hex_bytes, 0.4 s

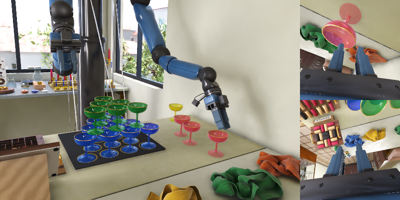R -261 98 771, 24 84 -49, 90 -1 43, 28. L 304 308 880, 24 81 -54, 76 19 62, 28. Base. Camera 1070, 1 24 97, 100 -4 0

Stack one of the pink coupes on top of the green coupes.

800800800800800800B3D8938318E2800800800FEA800800800
